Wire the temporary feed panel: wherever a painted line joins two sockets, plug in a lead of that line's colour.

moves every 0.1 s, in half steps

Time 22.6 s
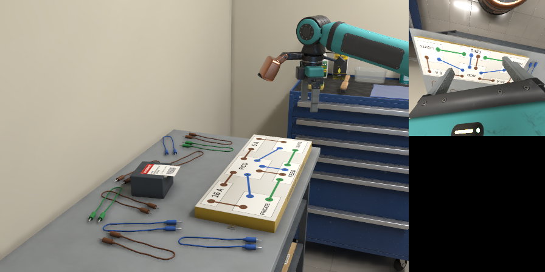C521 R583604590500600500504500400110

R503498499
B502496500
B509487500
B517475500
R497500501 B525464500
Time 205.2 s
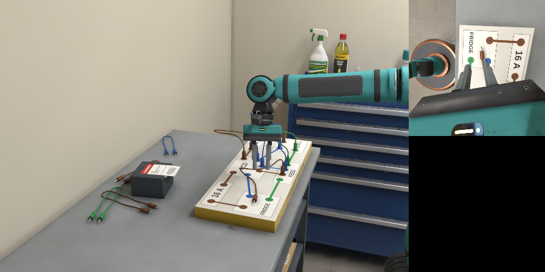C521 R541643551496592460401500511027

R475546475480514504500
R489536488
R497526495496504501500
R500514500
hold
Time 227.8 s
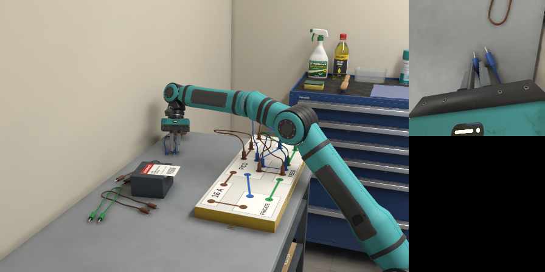C521 R470673663497587451400499504012

R500458494
R498420487507498504500
R497388476514496509500
R494360460521492513500
R490344446526492517500
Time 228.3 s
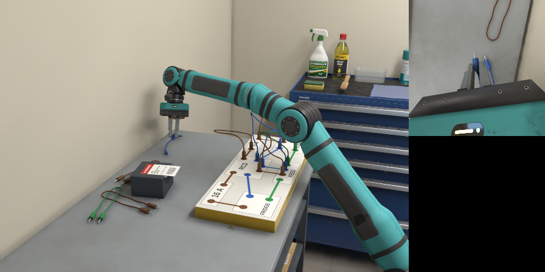C521 R469653658494591459400494501012

R487340437529490520500
R484338434530490523500
R483338431532490523500
R481340435532492525500
R484342440531492527500
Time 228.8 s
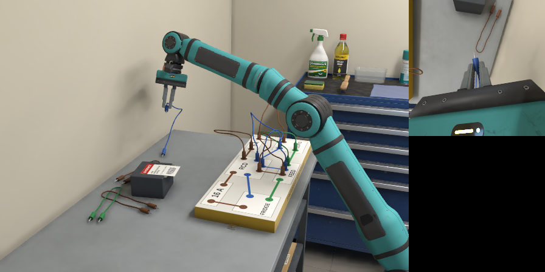C521 R465619645480596480403478491012

R488348452531492527500
R490362465529492526500
R494380479527494526500
R502398486524492523500
R511412487523492520500
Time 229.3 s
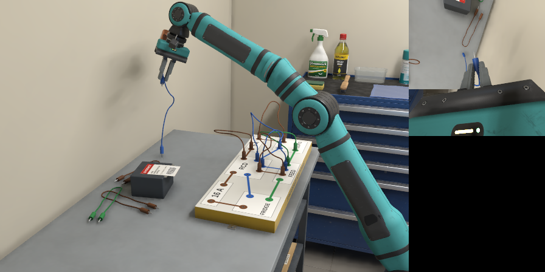C521 R463592639463593498409464479012

R521420480520490515500
R531424470520488511500
R545436460517484506500
R557452449515482501500
R570470439513480498500
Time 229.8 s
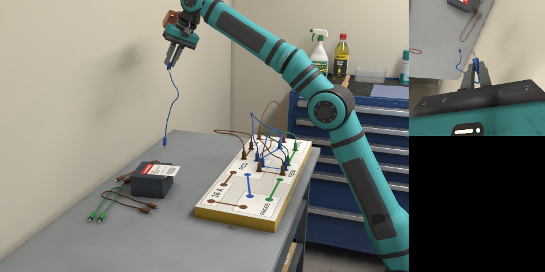C521 R471579632458591505414462464012

R580486429512480496500
R592494419513478494500
R599498410513478494500
R609498399513476492500
R616498389513476494500
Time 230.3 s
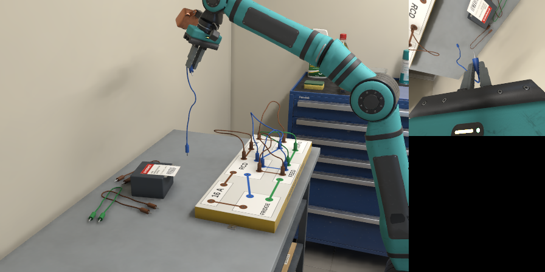C521 R491578614461592507420470447012

R621488380513476494500
R621476375513476494500
R614462371512474496500
R604458370512474496500
R592462368513474498500
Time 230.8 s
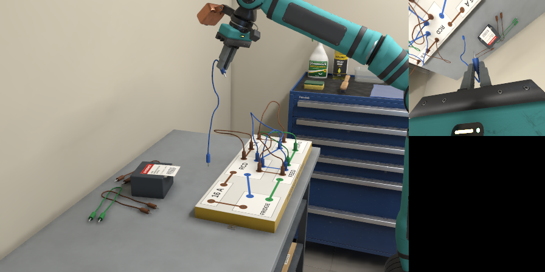C521 R516572587462592509431479431012

R580474364513474500500
R566488362512474502500
R554496360511474504500
R538500359511472506500
R526500357511472506500
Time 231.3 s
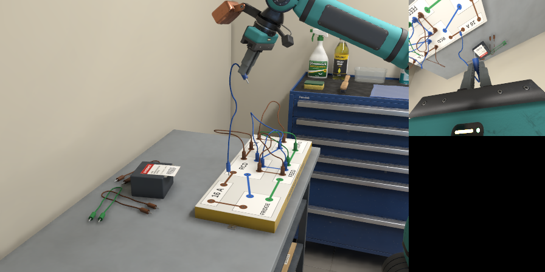C521 R528571557458590511447486416012

R512500354508472507500
R502500353508472509500
R488502351507470511500
R480502350506470513500
R476502355506470515500
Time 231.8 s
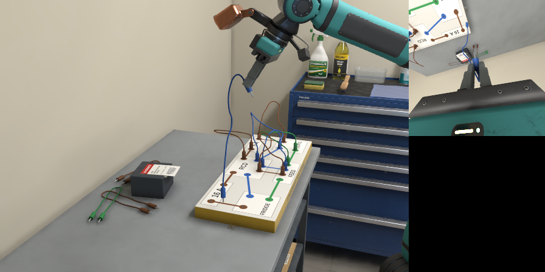C521 R527571525450587508467489406012

R475506364506470515500
R477520377505472516500
R477536389505472518500
R479552405502472520500
R482562420502472520500
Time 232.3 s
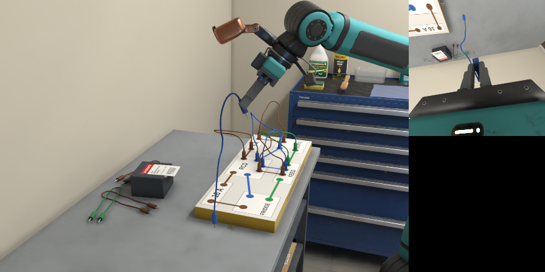C521 R522578501439579500488491401012

R487568443502472520500
R493574470501474521500
R505580510501476523500
R514590549501478523500
R523594585501480523500
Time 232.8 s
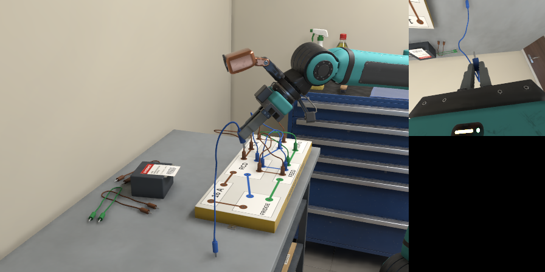C521 R522596500428569488509492401012

R527596610503484524500
R530596621503488524500
R531594624503490524500
R531590624503492522500
R531588624504494520500
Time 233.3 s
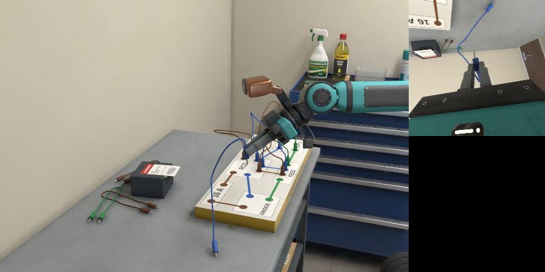C521 R528616525419555481520496402012

R532586622505496518500
R530586621505498516500
R527588612
R523590598503500505500
R518590573
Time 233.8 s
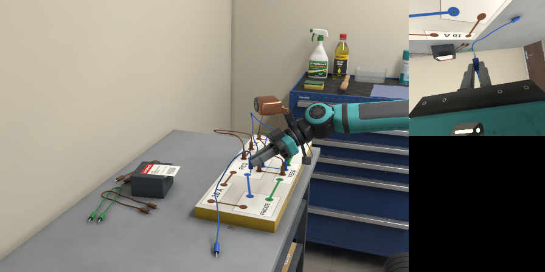C521 R534636549414548481521500402012

R512582548
R506568525
R504548512
R503528503
hold
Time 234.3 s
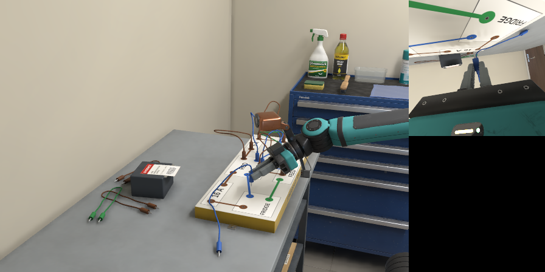C521 R535648554414548481521500402012

hold
hold
hold
hold
R502500501
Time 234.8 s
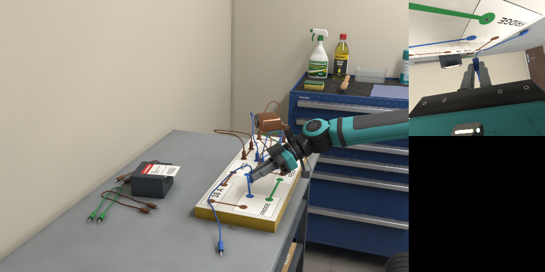C521 R535648554414548481521500402012

R501500503
hold
hold
hold
hold
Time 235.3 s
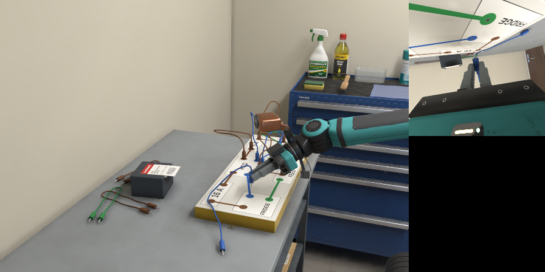C521 R535648554414548481521500402012

hold
hold
hold
hold
hold
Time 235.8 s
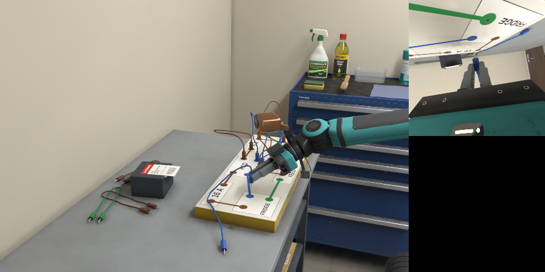C521 R535648554414548481521500402012

hold
hold
hold
hold
hold
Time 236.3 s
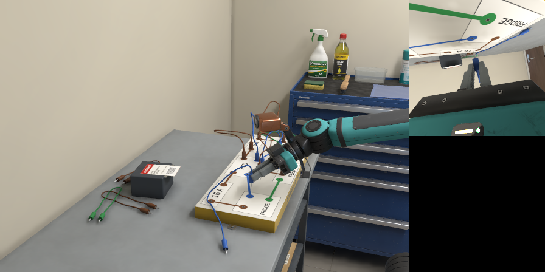C521 R535648554414548481521500402012

hold
hold
hold
hold
R500508500
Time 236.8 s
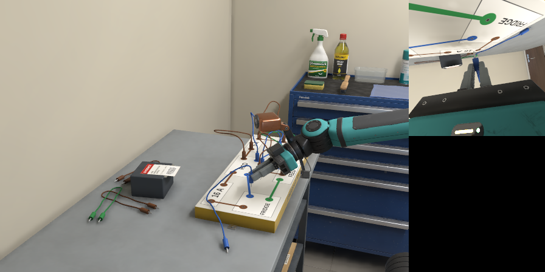C521 R535648554414548481521500402012

R499518497
R497530497
R496534499502500501500
R498530499
R500526500
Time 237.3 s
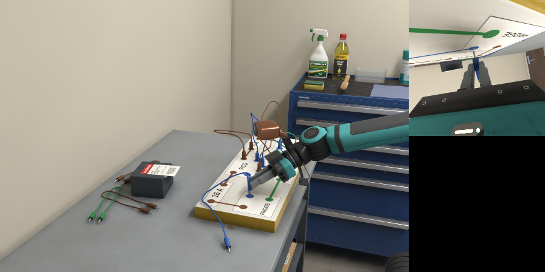C521 R534655554414548481521500402012

R502524501
R502524501
R502528501
R501530503
R501530503
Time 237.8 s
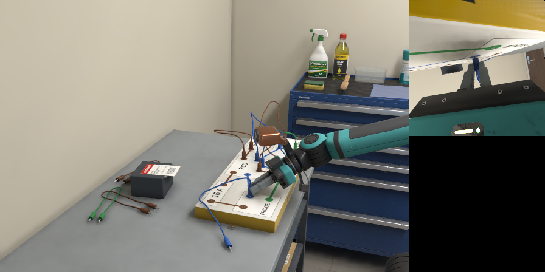C521 R534659554414547481522500402012

R499530502
hold
R499522502
hold
hold
R499508502
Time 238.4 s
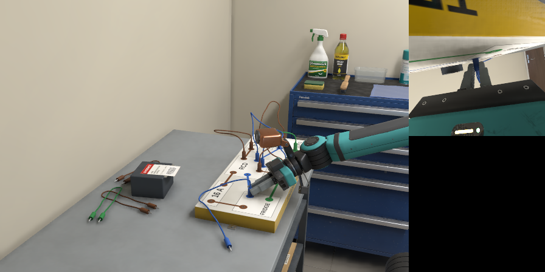C521 R534660554413545481522500402012

R499496502502500492515
R499494502
hold
hold
hold
